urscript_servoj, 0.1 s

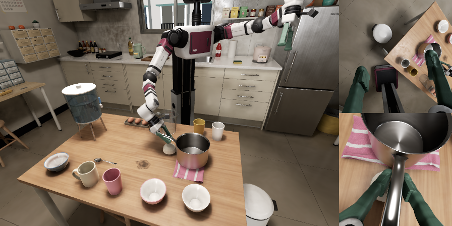R joints 8 41 63 82 -57 109, 435 -430 99, 51 42 -75, 64 -77 1, 13. L joints 92 22 32 -147 109 -152, 618 94 562, 23 -24 -94, 22 -93 29, 100. Torso joints 888. Camera 1087 -750 687, -77 39 -50, 47 88 -3
servoj([0.1329, 0.7157, 1.1067, 1.4241, -1.0025, 1.8963]) # right
rq_move(222) # right
servoj([1.6140, 0.3774, 0.5624, -2.5633, 1.8947, -2.6564]) # left
rq_move(0) # left
set_torso([0.888])

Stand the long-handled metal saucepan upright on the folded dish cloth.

servoj([0.1308, 0.7176, 1.1011, 1.4442, -1.0022, 1.8829]) # right
rq_move(254) # right
servoj([1.6078, 0.3792, 0.5776, -2.5604, 1.9025, -2.6519]) # left
